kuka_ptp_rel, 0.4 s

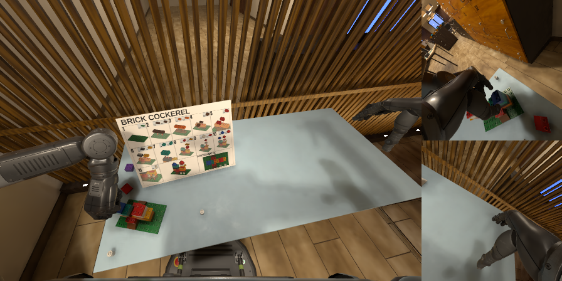R joints 41 110 -30 114 -82 54 -164, 395 -469 293, 0 0 -100, 100 0 0, 96, tips 15 -12 123, 21 106 124, 4 106 125, -13 107 122, -28 104 102. L joints 81 70 -91 127 106 -106 -129, 237 309 116, 0 -1 -100, 99 -15 0, 24, tips 15 -20 124, 15 -75 125, 7 -43 68, -10 -42 59, -22 -41 54. Torso joints 234. Base. Head 0 46. Camera 118 -1 596, 62 0 -78, 0 -100 0

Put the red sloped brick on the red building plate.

R: PTP_REL {A1 -0.15, A2 -0.12, A3 -0.06, A4 0.01, A5 -0.21, A6 -0.09, A7 0.11}
L: PTP_REL {A1 8.34, A2 1.18, A3 4.32, A4 -6.08, A5 14.06, A6 -1.41, A7 12.91}
L: GRIP(25.1)
L: SET_index({index_x 0.0, index_y 1.2, index_z 0.0})
L: SET_middle({middle_x 0.0, middle_y -1.0, middle_z 3.6})
L: SET_ring({ring_x 0.1, ring_y 0.5, ring_z 3.8})
L: SET_little({little_x 0.0, little_y 0.5, little_z 3.0})
SET_torso({t1 1.1})
